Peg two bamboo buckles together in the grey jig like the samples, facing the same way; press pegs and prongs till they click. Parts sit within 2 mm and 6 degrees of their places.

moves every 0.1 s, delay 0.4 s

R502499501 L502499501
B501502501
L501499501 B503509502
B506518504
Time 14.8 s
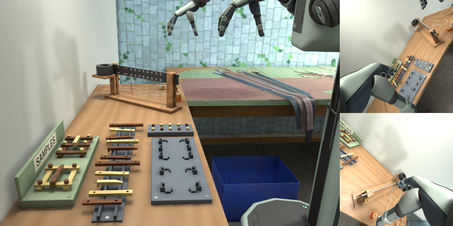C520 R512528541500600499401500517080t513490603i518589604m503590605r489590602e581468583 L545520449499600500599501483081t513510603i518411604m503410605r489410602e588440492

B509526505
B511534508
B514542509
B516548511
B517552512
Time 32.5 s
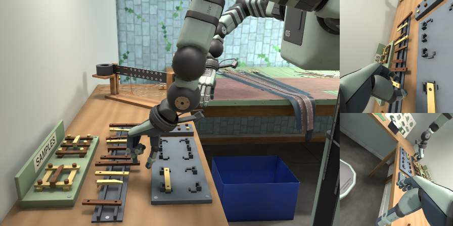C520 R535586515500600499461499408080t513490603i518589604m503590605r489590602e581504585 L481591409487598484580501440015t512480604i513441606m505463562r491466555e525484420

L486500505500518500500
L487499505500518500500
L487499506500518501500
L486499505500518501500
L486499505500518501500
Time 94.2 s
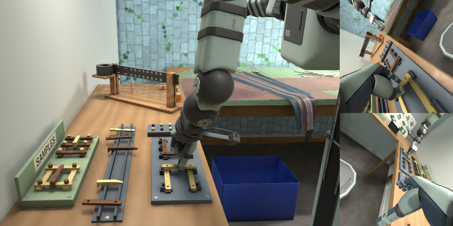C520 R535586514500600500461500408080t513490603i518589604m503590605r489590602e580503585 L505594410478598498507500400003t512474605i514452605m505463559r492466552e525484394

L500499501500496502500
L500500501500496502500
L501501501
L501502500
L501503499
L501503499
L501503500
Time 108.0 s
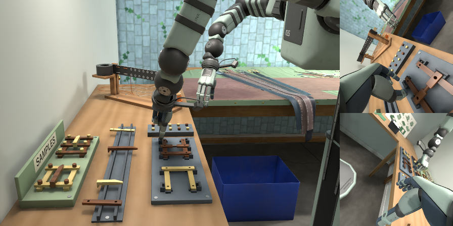C520 R535586515500600500461500408080t513490603i518589604m503590605r489590602e580503585 L490591452484599499503499400015t512480605i512441605m505464562r492466555e526483419

L469503521500504503500
L476503515500503503500
L486502509501502502500
L494502502
L498500500
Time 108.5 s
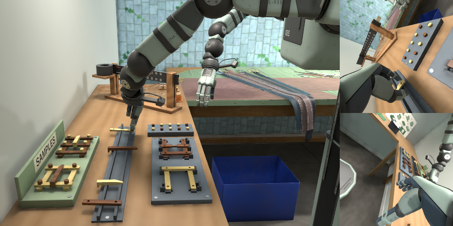C520 R535586515500600500461500408080t513490603i518589604m503590605r489590602e580503585 L469592468480598501491499400015t512480605i512441605m505464562r492466555e523500422

hold
hold
hold
hold
hold
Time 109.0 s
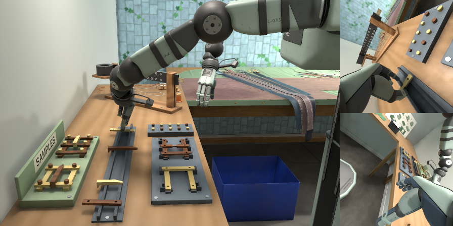C520 R535586514500600500461500408080t513490603i518589604m503590605r489590602e580503585 L463593472478598502489499401015t512480605i512441605m505464562r492466555e523513422

hold
L503501498t500496500i500504500
L504505498501500500500t500494500i500505500
L503508498i500506500
L502507498t500495500i500506500
L502504499t500495500i501506500
Lt500495500i501506500
Lt500494500i501506500
Lt500496499i500504499
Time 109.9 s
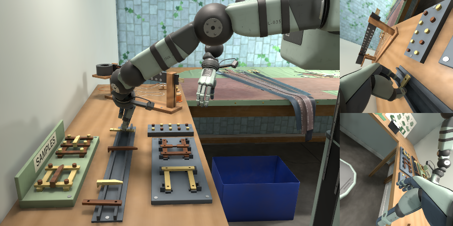C520 R535586514500600500461500408080t513490603i518589604m503590605r489590602e580503585 L464596472478598503489500401008t513475605i513445606m505464562r492466555e524515422

Li501505498m500500498r500500498
Lm500500497
L502496499r500500497
L502492499m500500497
L503488497
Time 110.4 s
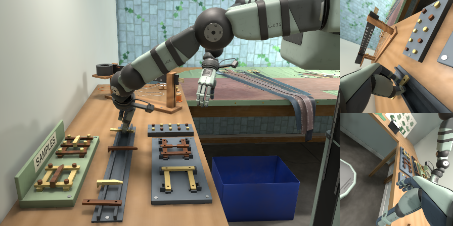C520 R535586514500600500461500408080t513490603i518589604m503590605r489590602e580503585 L464597472478598503489500401002t512472606i513450606m505464562r492466555e524516422

L506487493
L510488484
L518492471500498500500
L524496459500497500500
L527498453500497500500
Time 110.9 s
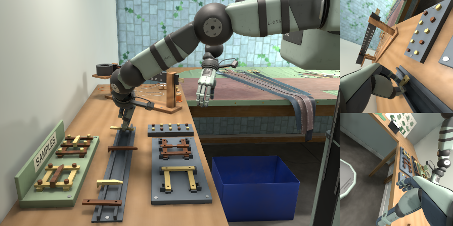C520 R535586514500600500461500408080t513490603i518589604m503590605r489590602e580503585 L464595472478598503489500401002t512472605i514451606m505463558r492466552e523513422

L529499450500497500500
L529499450500497500500
L529500450500497499500
L529500450499497499500
L528500450499497500500
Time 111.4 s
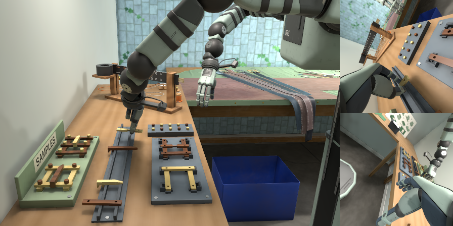C520 R535586514500600500461500408080t513490603i518589604m503590605r489590602e580503585 L473591455478597502493500400002t512472605i514451606m505463558r492466552e523495418

L528500450500497500500
L528500450500497499500
L528500450500497499500
L528500451500497500500
L527502453500497500500
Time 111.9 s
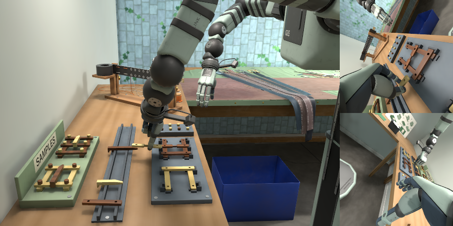C520 R535586514500600500461500408080t513490603i518589604m503590605r489590602e580503585 L487591429477597500499500400002t512472605i514451606m505463558r492466552e524485407

L523504459500497499500
L519505467499498499500
L513505478499499500500
L507505489500499500500
L503503495
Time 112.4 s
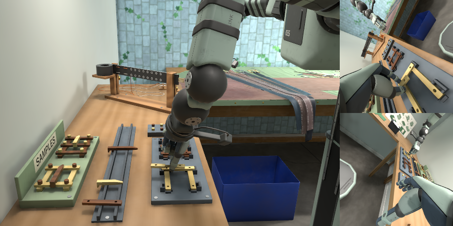C520 R535586514500600500461500408080t513490603i518589604m503590605r489590602e580503585 L501591403478597499505500400002t512472605i514451606m505463558r492466552e526484391

hold
hold
hold
hold
hold
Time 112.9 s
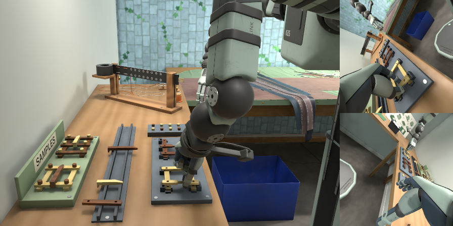C520 R535586514500600500461500408080t513490603i518589604m503590605r489590602e580503585 L507594392479598498507500400002t512472605i514451606m505463558r492466552e527487384

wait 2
L501499501500499501500
L501499502500496501500
L502500503500494502500
L502501502499495502500
L501501501499497501500
L501502500
L501503500
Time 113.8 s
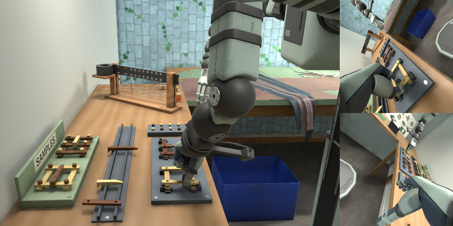C520 R535586514500600500461500408080t513490603i518589604m503590605r489590602e580503585 L507594393478597497511500401002t512472605i514451606m505463558r492466552e527486384

L501503500
L501502500
L501502500
hold
hold
